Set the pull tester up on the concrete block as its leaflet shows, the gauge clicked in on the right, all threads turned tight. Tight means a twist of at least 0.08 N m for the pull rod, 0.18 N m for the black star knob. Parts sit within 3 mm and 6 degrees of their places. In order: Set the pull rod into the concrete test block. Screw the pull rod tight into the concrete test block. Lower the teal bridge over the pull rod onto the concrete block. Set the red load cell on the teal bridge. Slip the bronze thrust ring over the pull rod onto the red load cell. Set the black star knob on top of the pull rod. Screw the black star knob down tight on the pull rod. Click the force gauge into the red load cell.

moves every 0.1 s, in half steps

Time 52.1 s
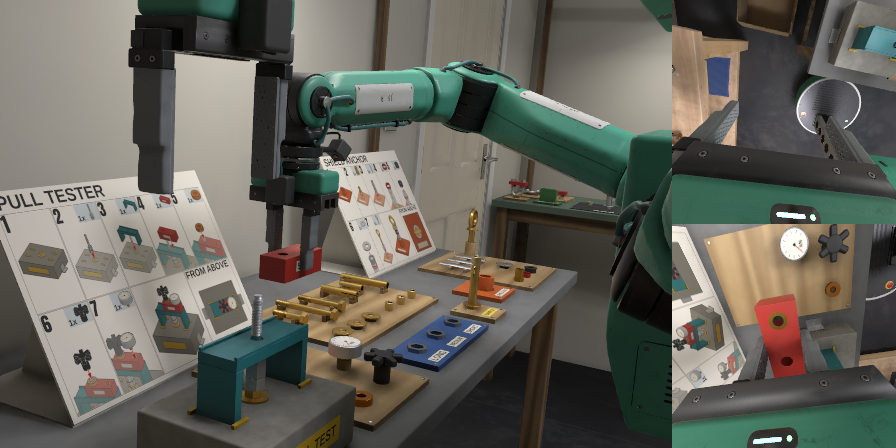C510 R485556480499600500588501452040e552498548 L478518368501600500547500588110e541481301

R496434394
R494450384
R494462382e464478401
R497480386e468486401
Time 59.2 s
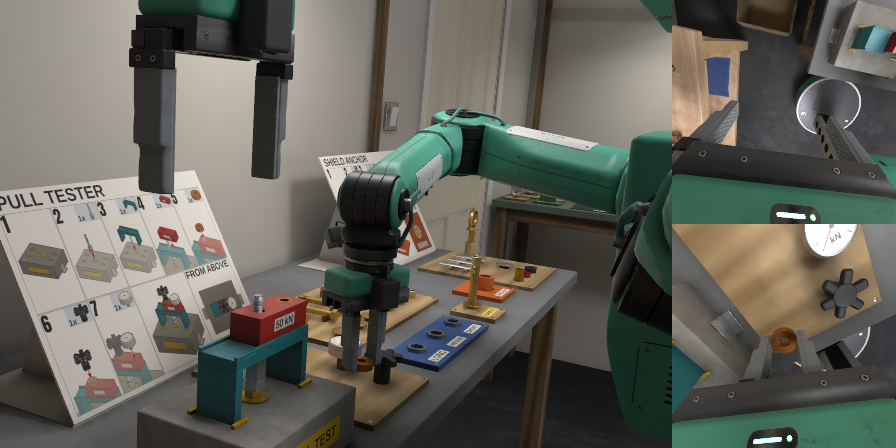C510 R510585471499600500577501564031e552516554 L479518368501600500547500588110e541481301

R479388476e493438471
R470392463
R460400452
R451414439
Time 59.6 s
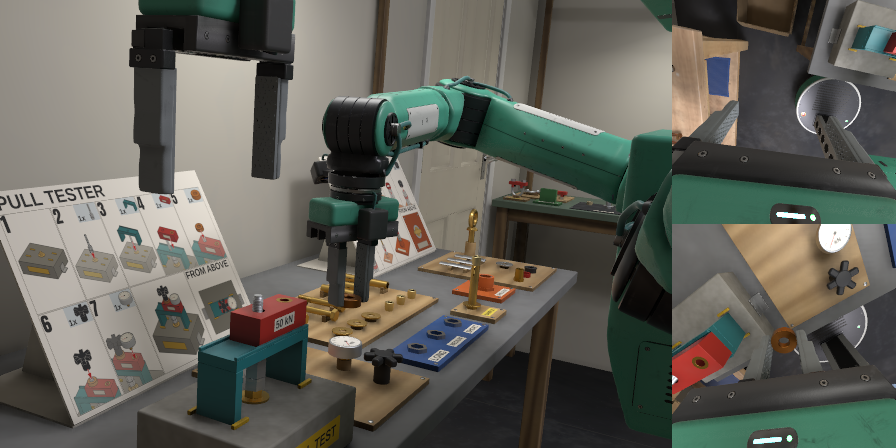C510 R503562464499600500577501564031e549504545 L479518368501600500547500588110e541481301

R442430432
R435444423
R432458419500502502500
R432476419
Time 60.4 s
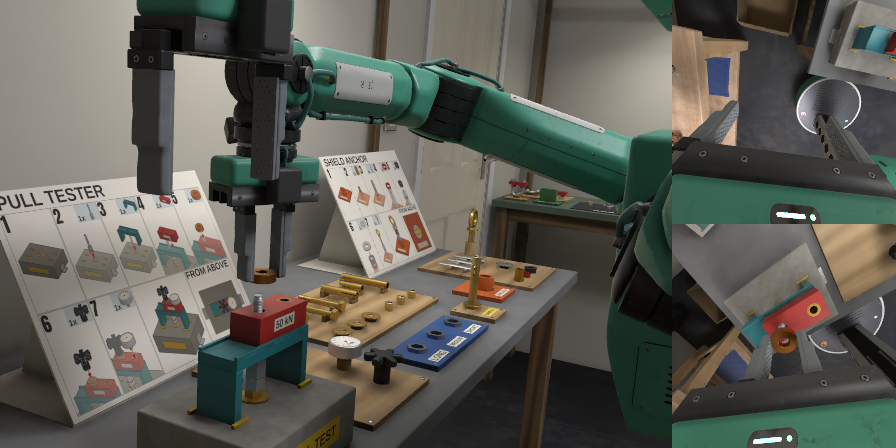C510 R479551437500600500577500563031e536502512 L478518368501600500547500588110e541480301

R500506500
hold
hold
hold
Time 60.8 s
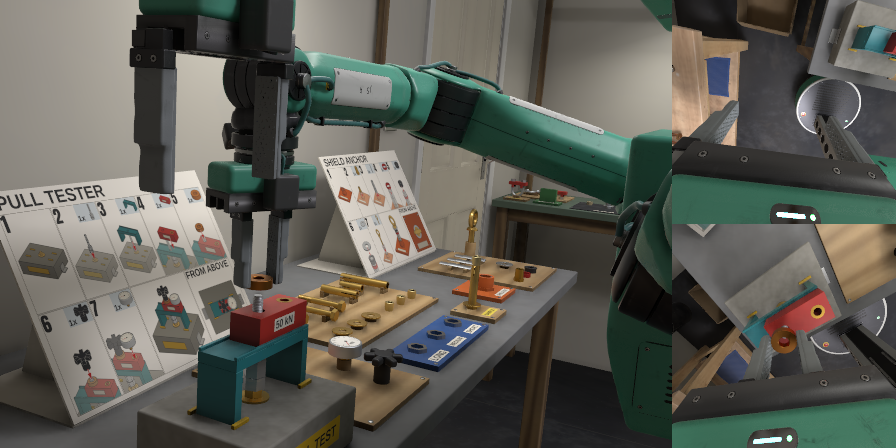C510 R479552437499600500577501563031e535502512 L479518368501600500547500588110e541480301

hold
R504502502
R504508502
R504512502
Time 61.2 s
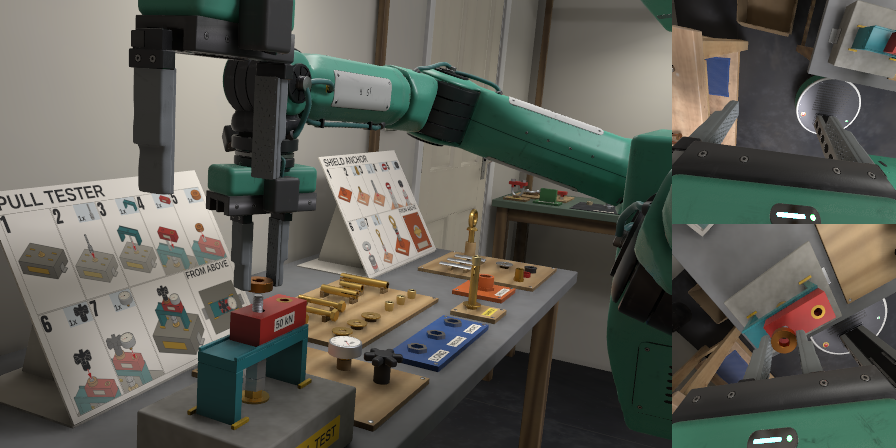C510 R479553437499600500577501563031e535503512 L479518368501600500547500588110e541480301

R504516502
R502516502
R502518500
R502516500
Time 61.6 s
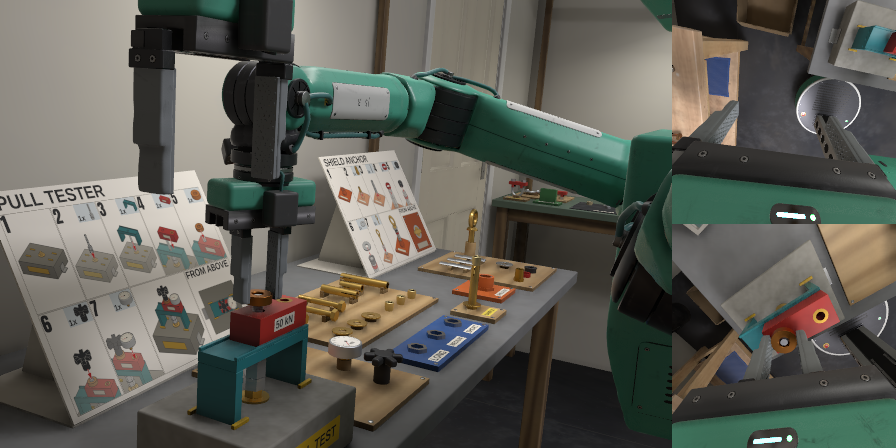C510 R479557437499600500578501563031e535505512 L478518368501600500547500588110e541480301

R504514500
R504506502e497500492
hold
hold
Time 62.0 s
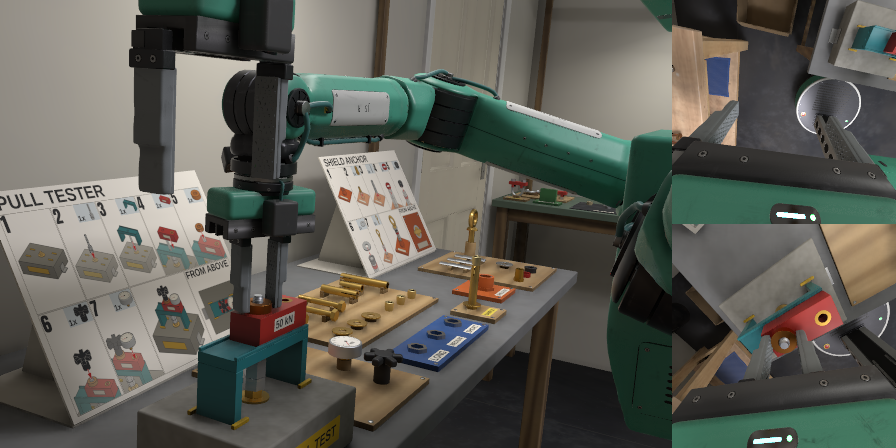C510 R479559437499600500578501563031e535505512 L479518368501600500547500588110e541481301

hold
R504500502500500500518
hold
R502500502
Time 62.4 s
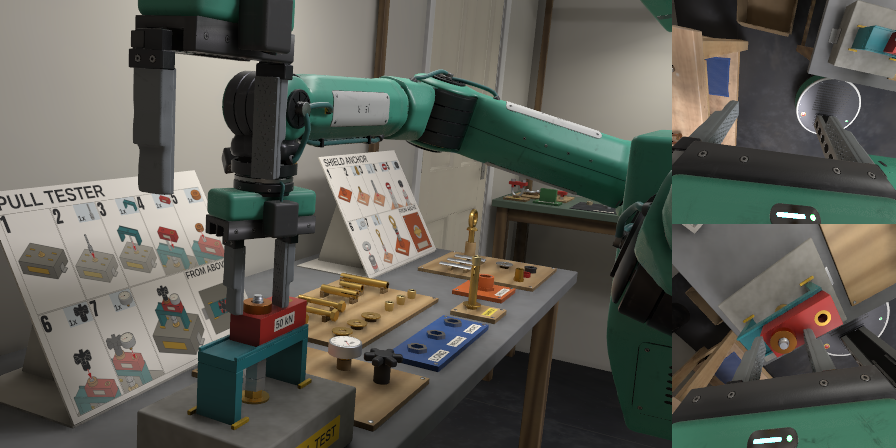C510 R479559437499600500578501563049e535505512 L478518368501600500547500588110e541481301

hold
R502486502
R504464502
R509438507500498500500
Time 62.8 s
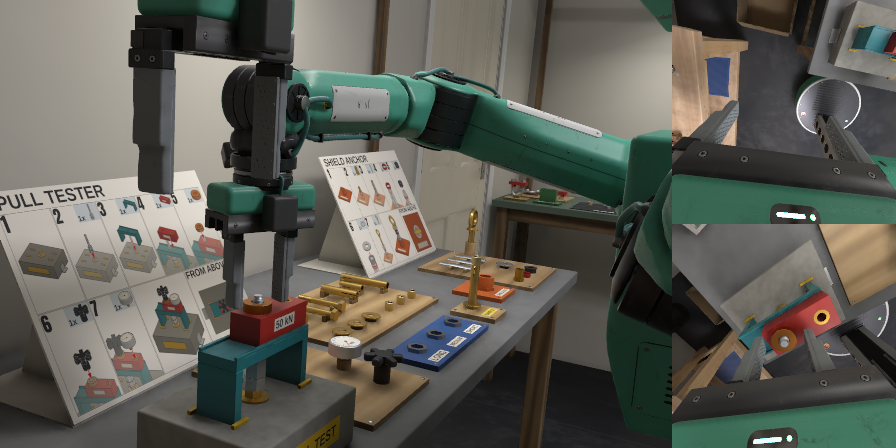C510 R479557437499600500578501563049e535503512 L478518368501600500547500588110e541481301

R516414518500496500500
R531420543500492500526
R553450570500486500500
R565492589500482500500
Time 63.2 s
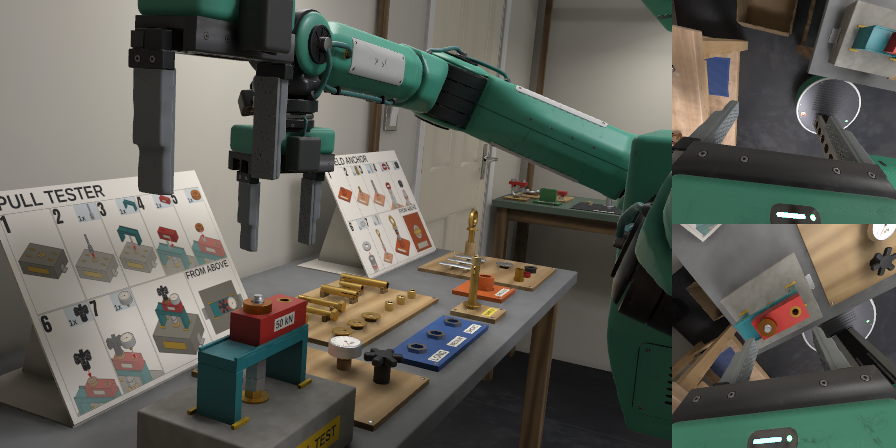C510 R485542445499600500573501568075e540496521 L479518368501600500547500588110e541480301

R567526595500482500500
R567550591500482498500e536526602
R564562585500484498500e539530596
R564568581500484498500
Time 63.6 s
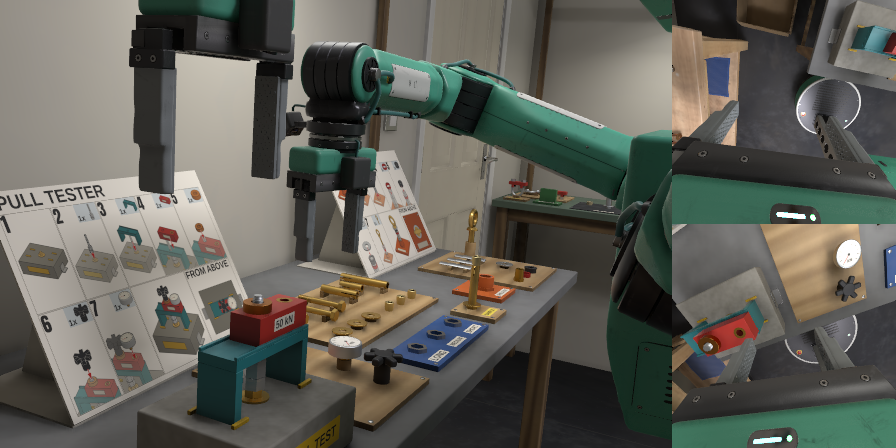C510 R499551464499600500564501577075e548500543 L478518368501600500547500588110e541481301

R562572581500484500500
R560574580500484500500
R557574576500484500500
R555576570500486498500
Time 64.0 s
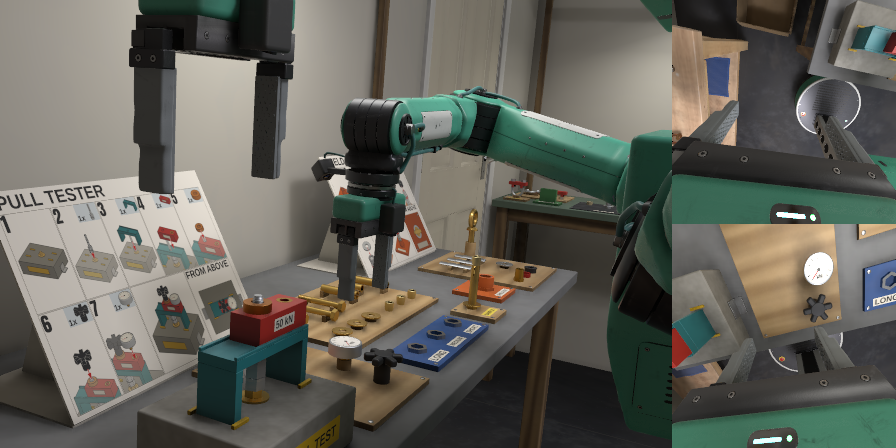C510 R511567480498600499554501584075e559510561 L479518368501600500547500588110e541481301

R548574563502488498500
R538570550502490500500
R526556531500494500500e523530525
R514536514e512516513
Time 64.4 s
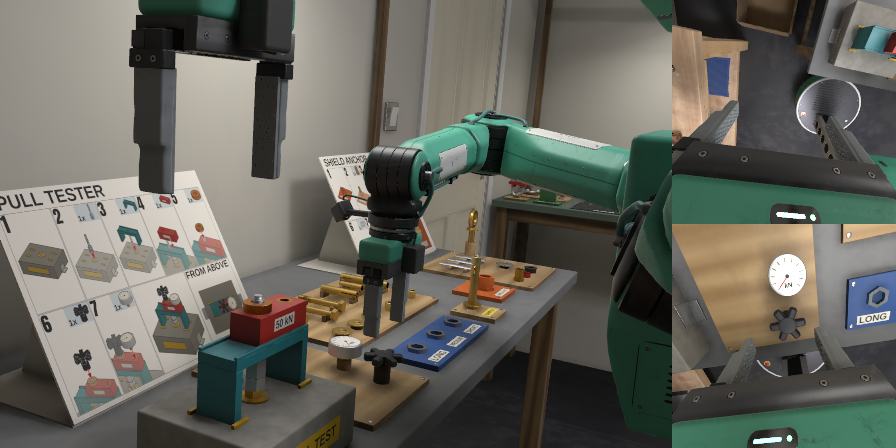C510 R519581491499600500548501588075e567519570 L479517368501600500547500588110e541481301

R507514505500498500500
hold
hold
hold
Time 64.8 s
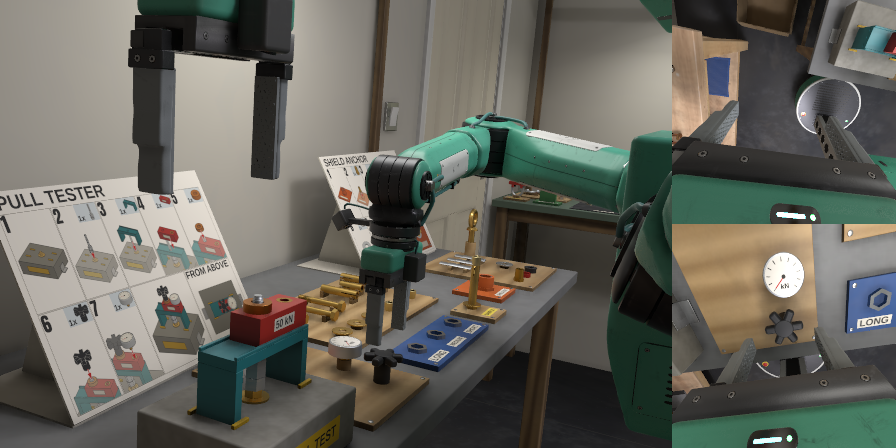C510 R520583491499600500547501588075e568519571 L478518368501600500547500588110e541481301

R500524502500502500500
R500548502
R500552502
R502540502
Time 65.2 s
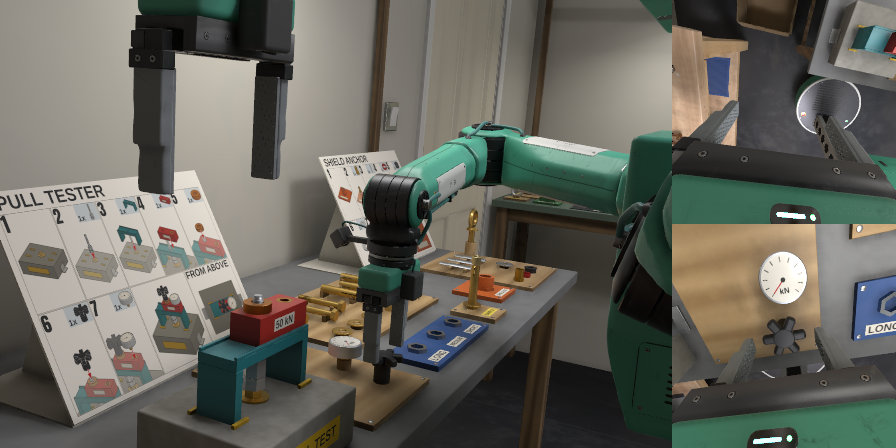C510 R519591491499600500548500588075e567524571 L478518368501600500547500588110e541481301

R502522500
R504508500
hold
R502498502500500500460
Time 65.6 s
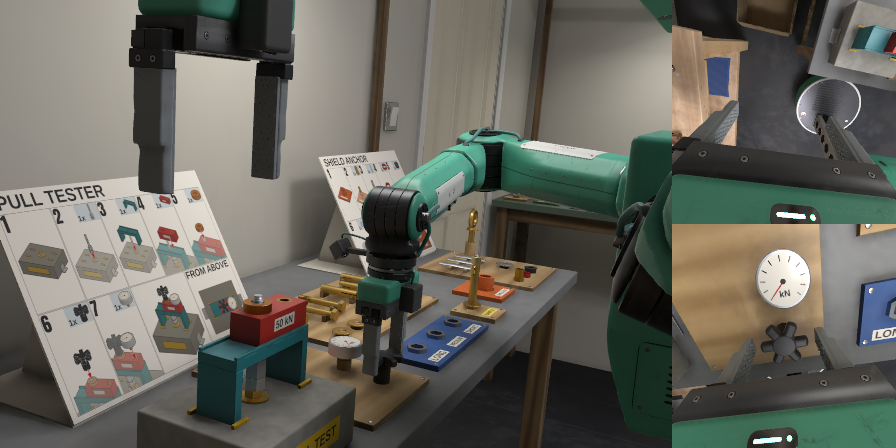C510 R519594491499600500548500588075e567526571 L479518368501600500547500588110e541481301

R502498502500500500460
R502498500500500500460
R502498500500500500490
R502498500500500502490
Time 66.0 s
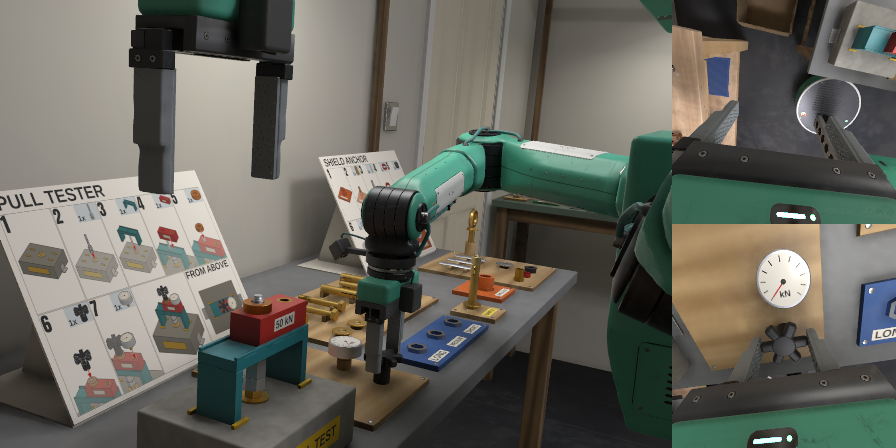C510 R519594491499600500548500588055e566526570 L478518368501600500547500588110e541481301

R502498502500500502490
hold
hold
hold
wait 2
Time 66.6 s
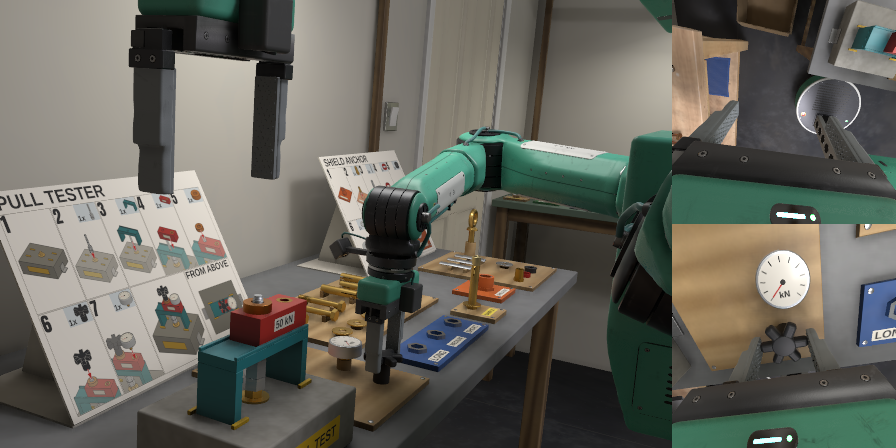C510 R519594491499600500548500588055e567526571 L478518368501600500547500588110e541481301

R502474498500498500500
R497446492500494500500
R485418478500486500500
R473404461500474500500e470446465
